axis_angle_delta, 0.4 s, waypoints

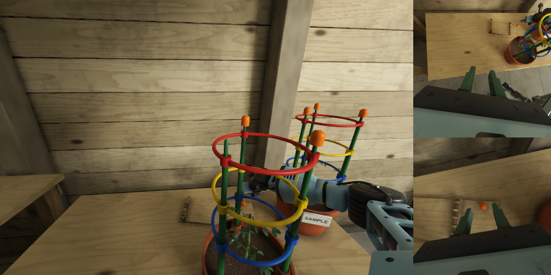R 557 -635 769, 48 -30 -83, -52 -85 0, 44. L 466 110 1194, 34 -46 -82, -80 -59 0, 30. Base. Head -40 19. Camera 201 -60 1307, 72 -61 -33, -64 -77 0

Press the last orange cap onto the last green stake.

right position: 1.0 -0.3 -2.8; rotation: -0.29 -0.34 -0.89 1.1
left position: 0.0 0.0 0.0
base: 0.0 0.0 0.0
